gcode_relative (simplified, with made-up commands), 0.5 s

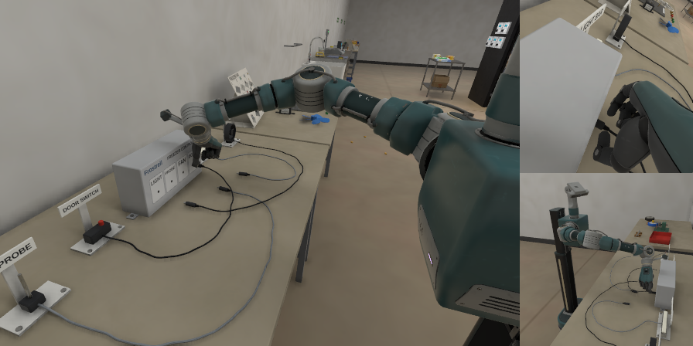R 691 -342 63, 20 0 -98, -1 -100 0, 13, tips 17 29 106, 18 69 107, 7 44 69, -10 41 61, -22 40 56. Base. Camera 258 410 478, 26 -85 -46, -95 -30 3

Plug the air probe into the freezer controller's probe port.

G91 G1 X-85.6 Y26.3 Z-2.2 A-0.4 B-0.2 C-3.2 S12.2
M100 (index) 0.2 -1.2 0.0
M100 (middle) 0.3 -1.1 2.7
M100 (ring) 0.1 -0.1 4.4
M100 (little) -0.5 0.0 1.0
M100 (base) -0.2 0.0 -0.1
